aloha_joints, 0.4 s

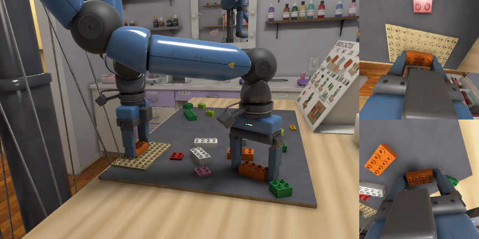R joints -20 28 52 0 -80 -44, 543 -41 28, 0 0 -100, 90 -44 0, 82. L joints -52 -13 105 0 -92 49, 234 0 32, 0 0 -100, -6 -100 0, 62. Torso joints 833. Base. Camera 576 -623 321, -32 90 -29, 95 32 -5
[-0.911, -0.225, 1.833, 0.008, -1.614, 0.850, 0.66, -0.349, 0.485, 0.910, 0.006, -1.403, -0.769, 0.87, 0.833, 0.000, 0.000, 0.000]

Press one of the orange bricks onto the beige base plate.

[-0.910, -0.225, 1.812, 0.008, -1.595, 0.849, 0.56, -0.347, 0.488, 0.908, 0.007, -1.406, -0.771, 0.87, 0.831, 0.000, 0.000, 0.000]
